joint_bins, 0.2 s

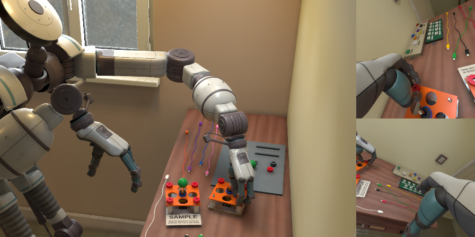R joints 83 65 -30 126 -113 98 -135, 618 -331 319, 0 0 -100, 100 0 0, 119, tips 21 -14 152, 30 130 154, 6 130 155. L joints 112 33 -97 80 88 -44 2, 876 52 76, 0 0 -100, -70 71 -1, 22, tips 22 -37 152, 34 -80 155, 8 -79 154. Torso joints 465. Base. Camera 1216 -1279 1059, -35 82 -45, 92 40 1

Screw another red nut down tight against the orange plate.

128 128 128 128 128 128 128 255 128 128 128 128 128 128 128 128 128 128 128 127 141 79 117 207 53 128 128 128 128 128 128 128 128 128 128 128 128 128
